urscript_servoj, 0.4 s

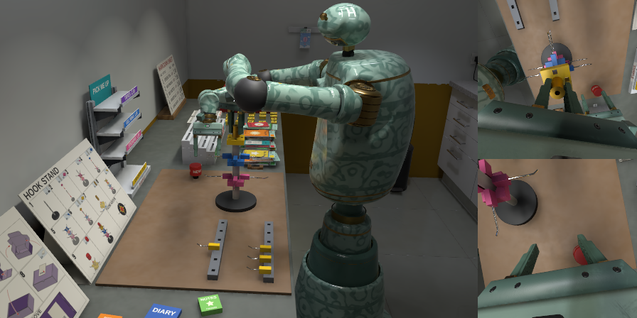R joints 81 35 -87 80 -103 76 -72, 540 -123 933, 0 43 -90, 100 1 0, 77. L joints 104 19 -89 104 135 -114 7, 417 37 1088, 2 2 -100, 91 -43 1, 24. Torso joints 356. Base. Camera 327 1412 1549, 5 -92 -38, -100 -6 0
servoj([1.4149, 0.6100, -1.5244, 1.4008, -1.8016, 1.3320, -1.2572]) # right
rq_move(78) # right
servoj([1.8231, 0.3388, -1.5447, 1.8148, 2.3610, -1.9874, 0.1252]) # left
rq_move(199) # left
set_torso([0.356])
set_base([0.000, 0.000, 0.0000])

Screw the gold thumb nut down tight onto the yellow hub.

servoj([1.4094, 0.6061, -1.5254, 1.3922, -1.8004, 1.3290, -1.2620]) # right
servoj([1.6585, 0.3242, -1.3705, 1.8249, 2.3634, -2.2196, -0.5678]) # left
rq_move(212) # left
set_torso([0.358])
set_base([0.000, 0.000, -0.0004])
